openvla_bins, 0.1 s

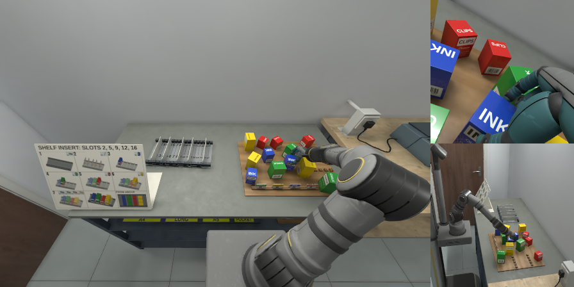R 381 79 745, -25 63 74, 24 -69 68, 27, tips 13 13 105, 12 68 105, 5 37 55. Base. Head 0 46. Camera 682, 0 -70 -72

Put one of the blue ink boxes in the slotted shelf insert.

125 114 115 128 128 128 37 128 128 128 128 128 128 128 128 127 128 128 128 128 128
